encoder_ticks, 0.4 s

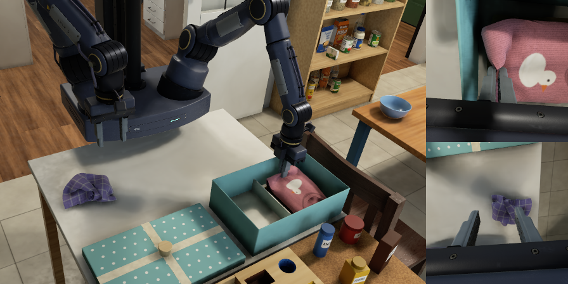R joints 22 11 28 113 -28 63 21, 382 -240 272, 0 0 -100, -1 -100 0, 50. L joints -4 50 -23 93 -5 35 85, 505 278 67, 1 0 -100, 100 3 1, 3. Torso joints 562. Base. Camera 1258 -562 945, -66 48 -58, 53 84 10
2297,2171,2371,3331,1726,2762,2286,50,1997,2618,1791,3104,1996,2445,3017,3,562,0,0,2048

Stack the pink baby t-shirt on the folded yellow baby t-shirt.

2297,2171,2371,3331,1726,2762,2286,50,2005,2636,1794,3097,1998,2442,3015,3,562,0,0,2048
